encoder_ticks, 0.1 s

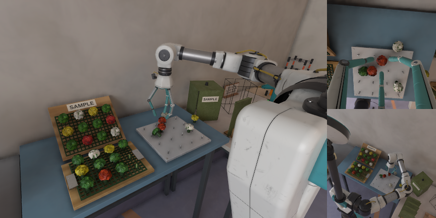R joints 90 39 -83 82 -94 94 -22, 603 -157 898, 0 0 -100, -43 -90 0, 52, tips 0 -33 199, 28 16 200, -28 16 200. Torso joints 303. Base. Camera -32 310 1345, 71 -53 -47, -57 -82 6
3069,2490,1108,2977,976,3118,1795,52,0,-33,199,28,16,200,-28,16,200,303,0,0,2048

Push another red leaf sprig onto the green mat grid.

3059,2490,1105,2974,970,3107,1792,52,0,-32,199,28,16,199,-28,17,200,303,0,0,2048
